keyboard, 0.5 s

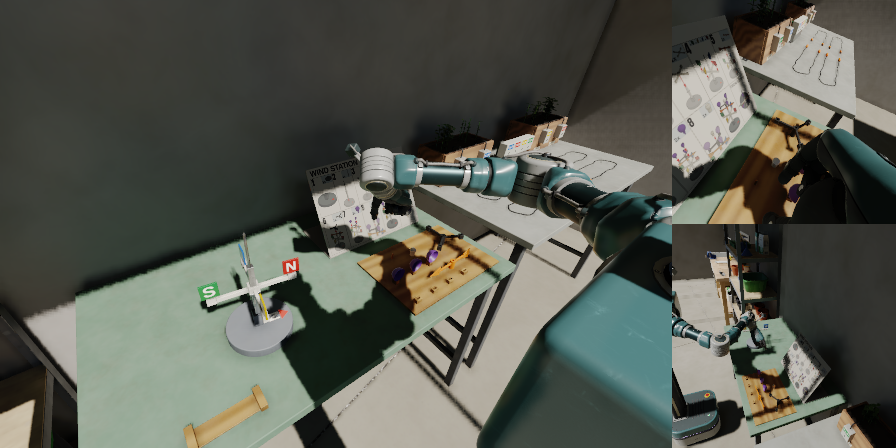R 129 446 717, -17 95 27, 81 -1 58, 17, tips 15 24 125, 15 70 125, 6 43 74, -10 40 66, -21 39 60. Base. Camera 683, 1 56 83, 100 -2 0

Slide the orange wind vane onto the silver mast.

> d102 f54 w27 i1 e19 j1
